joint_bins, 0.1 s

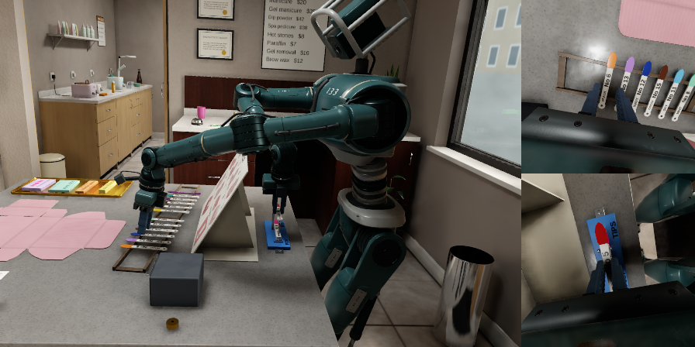R joints 91 -5 -116 112 -91 80 26, 244 5 95, -1 -28 -96, -100 0 1, 12. L joints 83 14 -110 49 -86 60 -149, 635 134 77, 19 -3 -98, -10 -100 1, 28. Torso joints 451. Base. Camera 375 1177 547, -6 -96 -28, -100 4 5

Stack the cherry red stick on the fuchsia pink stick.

128 128 127 128 127 128 128 1 128 128 128 128 128 128 128 66 128 128 128 128
